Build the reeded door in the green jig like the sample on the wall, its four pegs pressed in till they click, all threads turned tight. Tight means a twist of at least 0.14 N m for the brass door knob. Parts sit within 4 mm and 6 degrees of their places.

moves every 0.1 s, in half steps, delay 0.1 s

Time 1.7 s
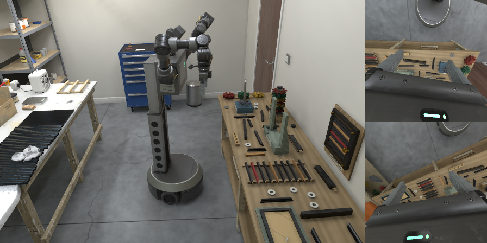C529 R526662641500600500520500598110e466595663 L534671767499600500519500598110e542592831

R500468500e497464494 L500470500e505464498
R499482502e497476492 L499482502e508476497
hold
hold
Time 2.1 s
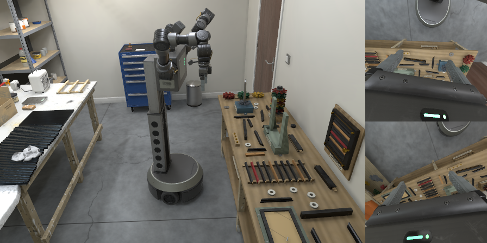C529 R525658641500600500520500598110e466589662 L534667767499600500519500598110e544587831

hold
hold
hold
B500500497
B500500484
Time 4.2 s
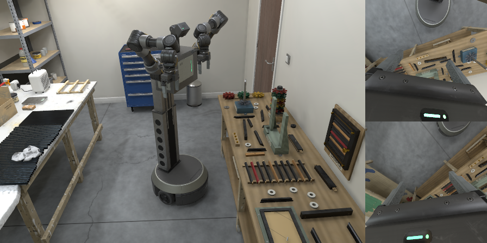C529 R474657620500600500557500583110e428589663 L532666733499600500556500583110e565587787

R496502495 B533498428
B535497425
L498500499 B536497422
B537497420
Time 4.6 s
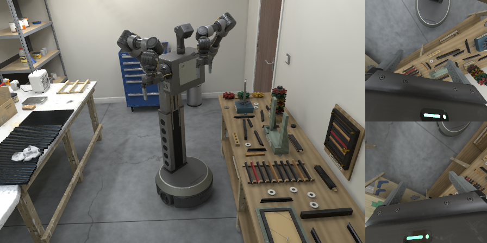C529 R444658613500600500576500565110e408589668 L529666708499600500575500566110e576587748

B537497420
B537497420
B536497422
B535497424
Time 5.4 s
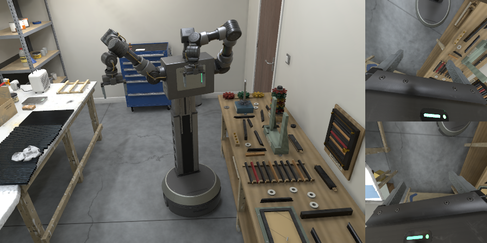C529 R392657621500600500597500525110e385589684 L509667668500600501596500526110e571587688

B525498445
B523498450
B520498458
R502498501 B516499467
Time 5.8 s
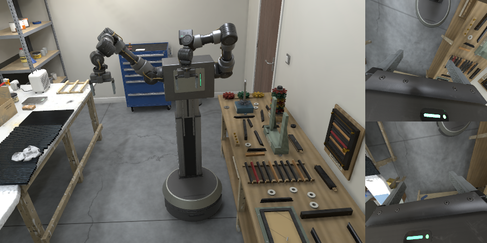C529 R374657630500600500600500508110e378589693 L498667656500600501600500509110e562587665

B512499474
R504498500 L505498503 B508499480
B504499488
hold
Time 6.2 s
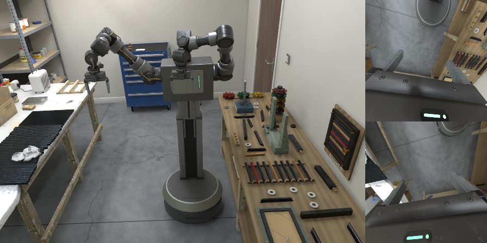C529 R366658634500600500600500500110e376589698 L491666651500600501600500501110e556587654

hold
R502498501 L502500501
hold
hold
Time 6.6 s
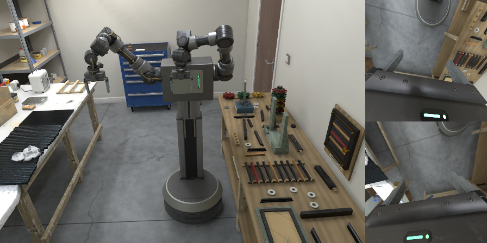C529 R366657635500600500600500499110e376589698 L491666651500600501600500500110e556587654

hold
hold
hold
B500500500
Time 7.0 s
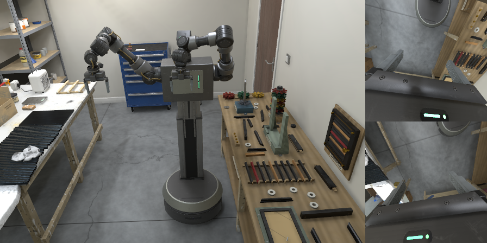C529 R366657635500600500600500499110e376589698 L491666651500600501600500500110e556587654

L501500498501498503500
L503502495505492507500
L506506492510486514500e541518474
L508508489515478519500e559528465
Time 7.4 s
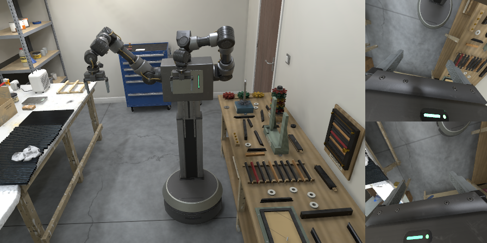C529 R365657636500600500600500499110e375589698 L491667650494600504600506506110e560589650

L512508486519470524500e574540457
L513510484525464529500e590552452
L516512482531458532500e604566453
L521514482538454531500e611580456
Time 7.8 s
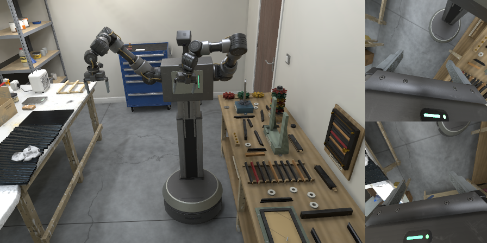C529 R366657635500600500600500499110e375589698 L494669647471594518591521535110e579601640

L524516483544448532500e620592465
L526514484547446531500e621600480
L532514485552444530500e621608493
L536512487555444529500e617608509
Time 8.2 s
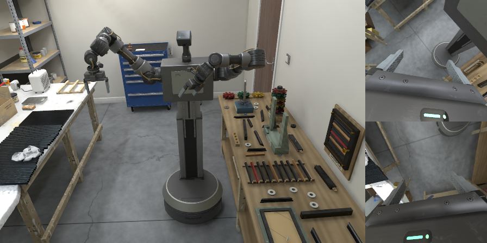C529 R366657635500600500600500499110e375589698 L499672643444578530567521571110e599616636

L538512488557444525500e611602524
L540512489560446524500e602600538
L541508490556452522500
L540506492551458520500
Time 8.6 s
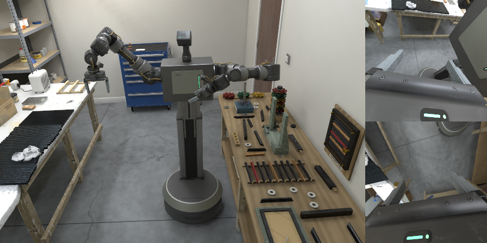C529 R366657635500600500600500499110e376589698 L508675640419551529529493595110e624639640

L535506493545464517500
L530506495540472514500
L525504495531478509500
L518502496521484507500
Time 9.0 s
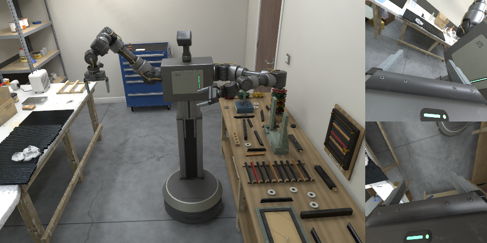C529 R366657635500600500600500499110e376589698 L515676639408532520507463593110e638654651

L509500500512492504500
hold
L498500499
hold
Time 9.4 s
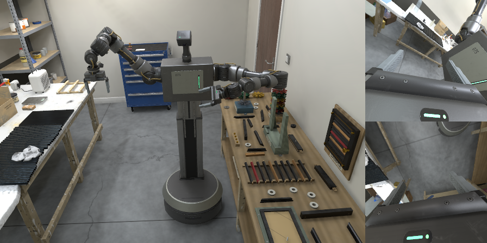C529 R366657635500600500600500499110e376589698 L517676638406529517503456590110e641657655

hold
hold
L502502501502498501500
L501506498506496501500
L503512495512494502500
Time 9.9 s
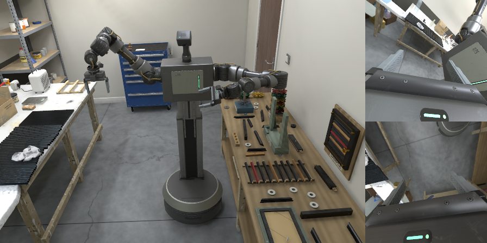C529 R366657635500600500600500499110e376589698 L517677638406529517503456590110e641657655

L504518493519490503500
L505526491525486504500
L507532490531482505500
L510538489536478505500
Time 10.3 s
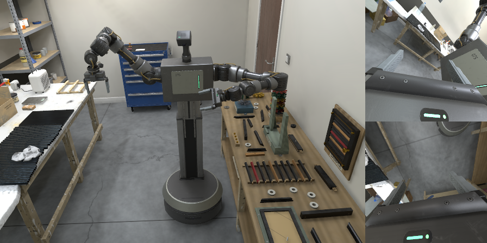C529 R366657635500600500600500499110e376589698 L518682637404524513496441581110e643663658

L513546489542476506500
L514552490548474507500
L518560491553470507500
L524568492559466508500
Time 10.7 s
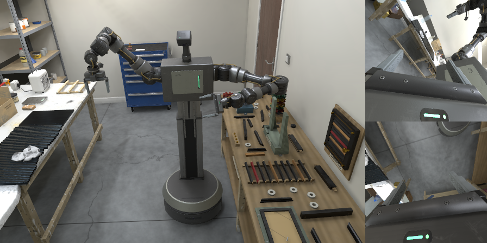C529 R366657635500600500600500499110e376589698 L521692634401517501486417555110e647672664

L530576495563464508500
L534584500568462508500
L539592507571460507500
L546600515572456508500
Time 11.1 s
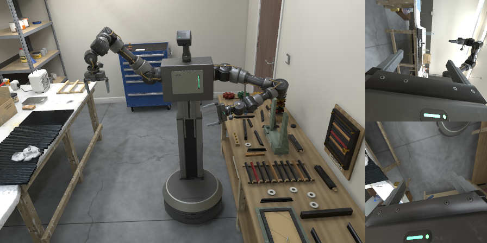C529 R366657635500600500600500499110e376589698 L527707633403515483483402511110e650679671

L553604523575454508500
L561606534578452507500
L566606546578450507500e518514573
L572608560579446505500
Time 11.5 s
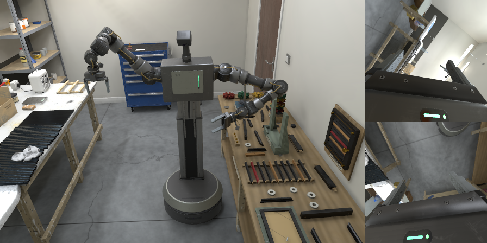C529 R366657635500600500600500499110e376589698 L538730638411526462495413451110e653685685

L577606574575446503500
L580600585572446499500
L585594596571444499500
L589584605569444498500
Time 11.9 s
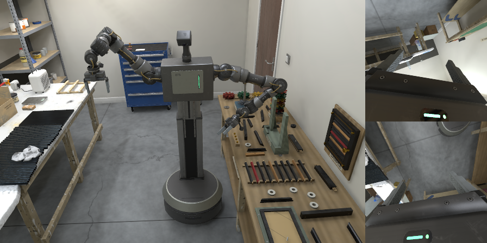C529 R366657635500600500600500499110e376589698 L558756657432554450531460414110e657683702

L587570613566444494500
L587558618561444491500
L587546622557446487500
L586532621553450485500
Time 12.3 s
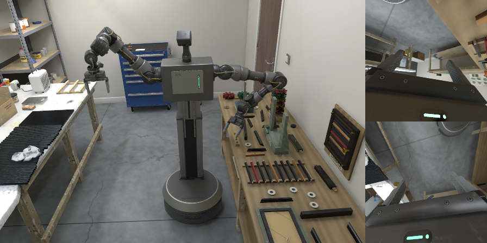C529 R366657635500600500600500499110e376589698 L575769679452577457563495422110e659678709

L581520617546452486500
L575510611542456484500
L569500606539460482500
L563494596533464481500
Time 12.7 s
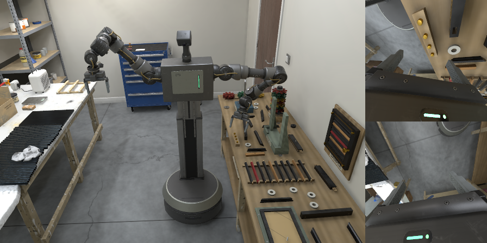C529 R366657635500600500600500499110e376589698 L593774705476594475587510451110e660670714

L556490583527470483500
L549486571524474485500
L539484559518478487500e500484496
L530486547514482490500
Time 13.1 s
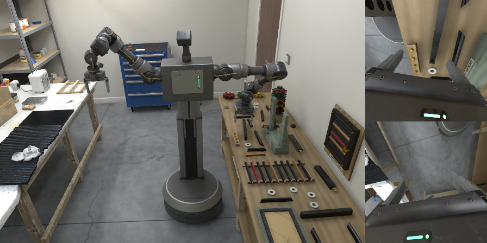C529 R366657635500600500600500499110e376589698 L606771724492599492597505476110e660664715

L524488540512486490500
L514492521505492494500
L506496510504498497500
hold
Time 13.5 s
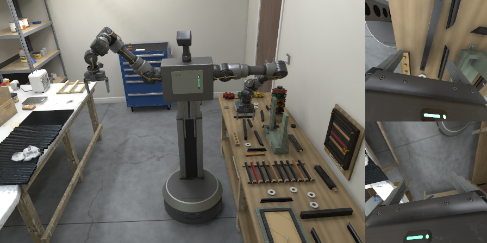C529 R366657635500600500600500499110e376589698 L611769732499600499599500487110e660662714

hold
L499504497500500500478
L499522497
L498542499500500500460
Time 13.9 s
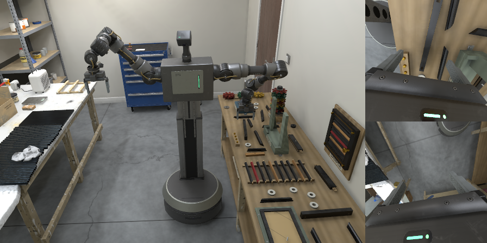C529 R366657635500600500600500499110e376589698 L612770732500600500599500487110e660663714

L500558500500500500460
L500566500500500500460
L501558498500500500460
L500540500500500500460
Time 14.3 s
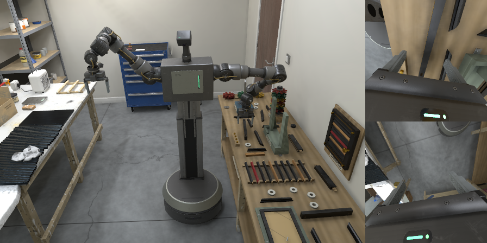C529 R366657635500600500600500499110e376589698 L612781732500600500599500487089e660671715

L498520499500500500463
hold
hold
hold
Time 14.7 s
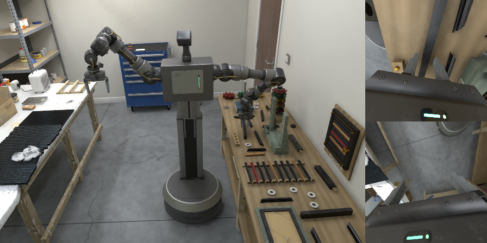C529 R366657635500600500600500499110e376589698 L611786732500600500599500487037e659676716

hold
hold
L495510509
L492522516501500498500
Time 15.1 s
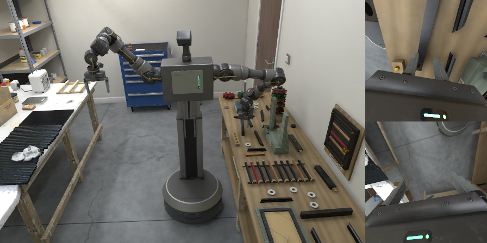C529 R366657635500600500600500499110e376589698 L611787732500600500599500487037e659677716

L494530512
L498532504
L500534500
L505544498499500497462
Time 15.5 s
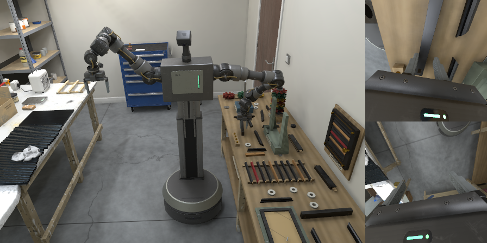C529 R365657635500600500600500499110e376589698 L610790734500600501599500487038e658680717

L517544498
hold
R511496501 L506506501500500500500
R502502501 L504512502502500501511
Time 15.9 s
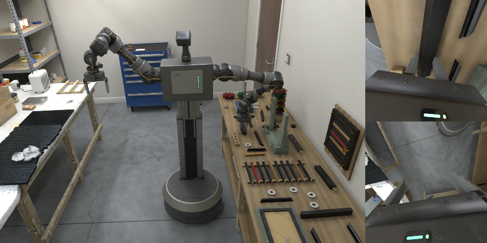C529 R366657635500600500600500499110e375590698 L610793734500600500599500487018e658683717

L497508501501500503500
hold
hold
L503506499
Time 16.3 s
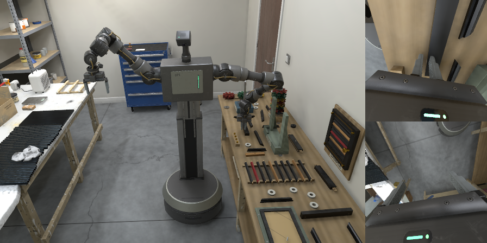C529 R365658635500600500600500499110e375590698 L610793734500600500599500488024e658683717

L500504500
L500502500
L500500500
L500498500
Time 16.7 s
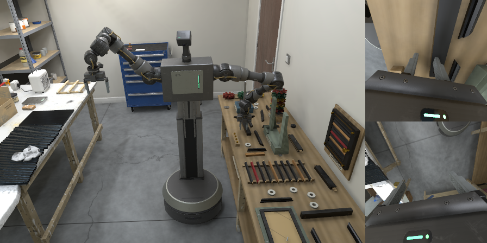C529 R365658635500600500600500499110e375590698 L610793734500600500599500488039e658683717

L499484497
L499464493499500502497
L500454470
L501454437
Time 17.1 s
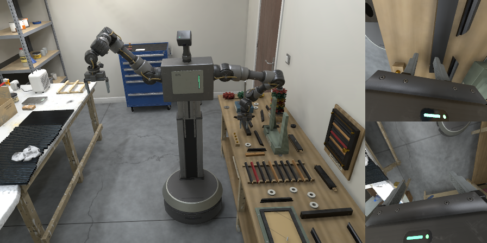C529 R366657636500600500600500499110e375590698 L610788733499600500599501487038e658680717

L499456416
L499456411
L501462424
L504472445
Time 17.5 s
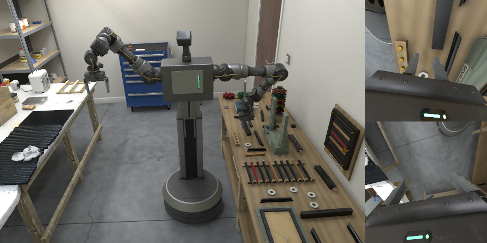C529 R366658635500600500600500499110e375590698 L610778713499600500599501488036e660664712

L502482470
L501494489
hold
hold
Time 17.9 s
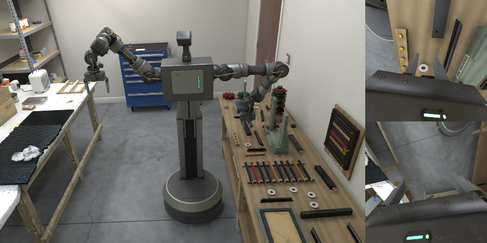C529 R366658636500600500600500499110e375590698 L610776709499600500599501488036e660661711

hold
B495500500
B484500500
B469500499
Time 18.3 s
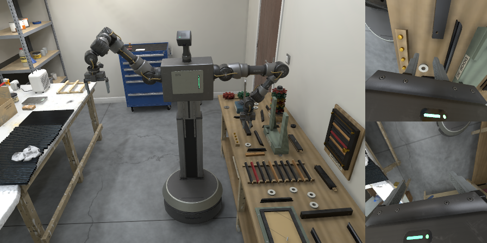C529 R366658637500600500600500499110e375590701 L610776711499600501599501488036e660661714

L500498509 B456500499
B448500498
B445500498
B446500499
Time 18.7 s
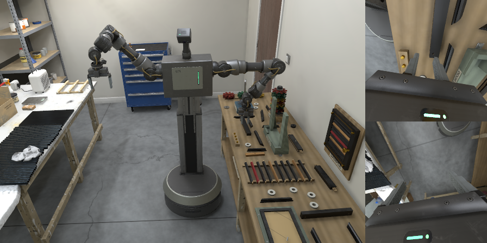C529 R366657658500600500600500499110e375590716 L610776731499600500599501487036e660661729

B454500499
B466500499
B480500499
B494500504
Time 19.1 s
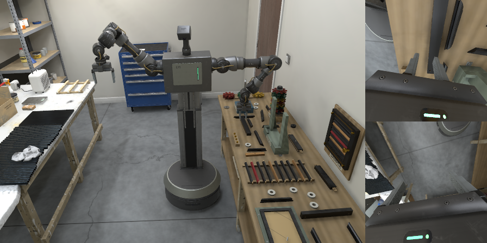C529 R365657677500600499600500499110e375590737 L610776749499600499599501487036e660661749

B501500516
B501500534
R504500493 B500500551
L502502505500500500500 B500500560
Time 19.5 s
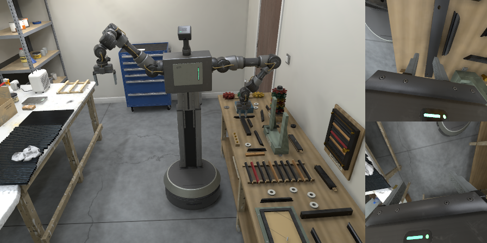C529 R374658663500600500600500508110e379590728 L611776758499600500600501496036e661661765

B500500562
L501500503 B500500556
B500500547
B500500533
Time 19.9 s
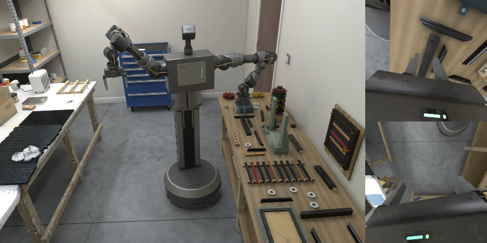C529 R395657644500600500597500525110e388589707 L612776778499600500599501513036e660661793

R496502500 L499498497 B500500515
R495500504
L500500500
hold
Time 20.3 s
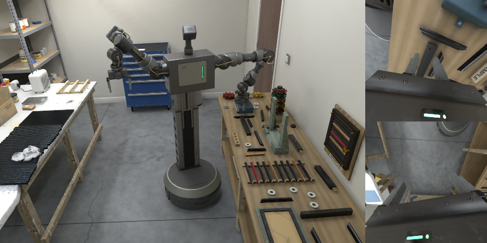C529 R398658642500600500596500527110e389590704 L612776781499600500599501516036e659661797

hold
hold
hold
hold
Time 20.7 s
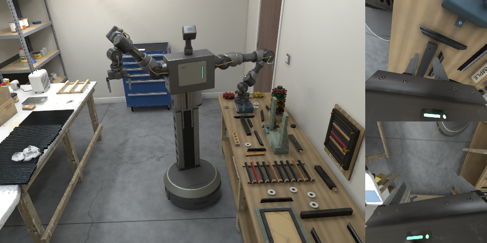C529 R398658641500600500596500527110e389590704 L612776781499600500599501516036e659661797

L500500496498510499500
L500500491496520500500
L502500488494528499500
L504500484492532498503
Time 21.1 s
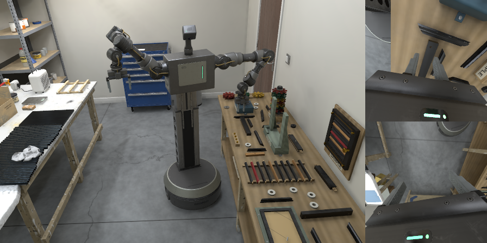C529 R398658642500600500596500527110e389590704 L612776779499600498600501506036e659661797

L502500483492536498500
L502500483492536498504
L502502483493536496500
L503502481491538495500
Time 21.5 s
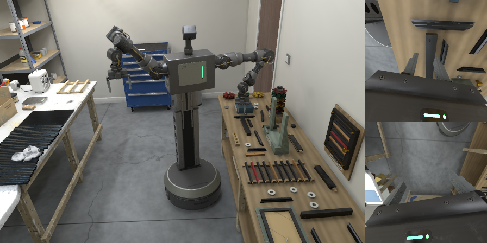C529 R398658642500600500596500527110e389590704 L612776775499600492597498475040e659661797

L503502481491538495500
L502502483491536495500
L502502483492536494500
L502502483492536494503
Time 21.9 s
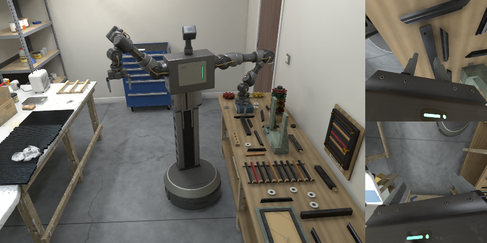C529 R398658642500600500596500527110e389590704 L613776771500599485586493449040e659662797

L503502481492536494500
L503502481492536494504
L503502481490536493500
L500502482491536491500
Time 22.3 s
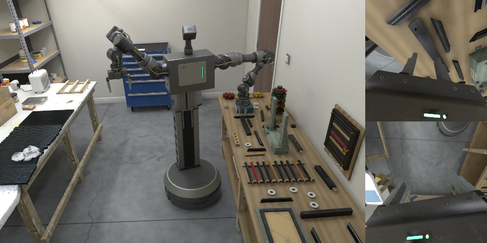C529 R398658642500600500596500527110e389590704 L614777768500598480570486430044e659663797

L502502483493534492500
L502502483493534492500
L502504483492536489500
L502504483492536489503
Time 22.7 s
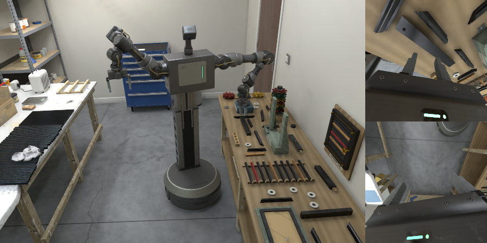C529 R398658642500600500596500527110e389590704 L614778763500596474545476414044e659666797

L502502483492534489500
L502502483490534488504
L502504483491536486500
L502504483493536487500
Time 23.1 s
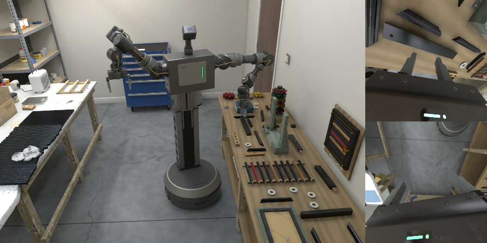C529 R398658642500600500596500527110e389590704 L614778760501595468522469407048e659667797

L502504483493534487500
L502504483491534486500
L502504483491534486500
L502504483492534485500
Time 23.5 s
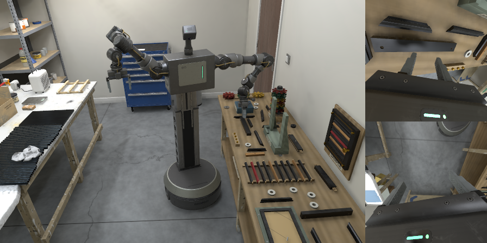C529 R398658641500600500596500527110e389590704 L615779756501592462489462408048e659671797

L502504483492532485500
L502504483492532485500
L502504483493534483500
L502504483493534483500
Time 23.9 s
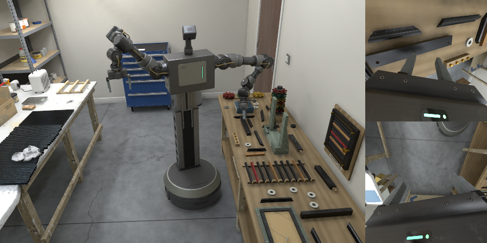C529 R398658642500600500596500527110e389590704 L615780753501590457465460415048e659673797

L502504483493532483500
L502506483493532483500
L501506485491532482500
L501506485491532482500
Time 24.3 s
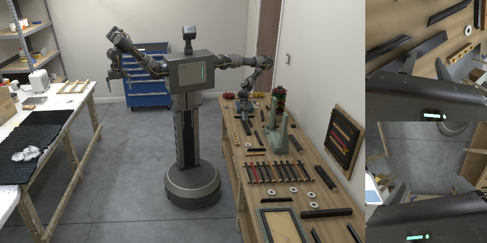C529 R398658642500600500596500527110e389590704 L616782748502587451437463432048e658677797

L501506485494532481500
L504506484492530480500
L504506484492530480500
L501506485492530480500
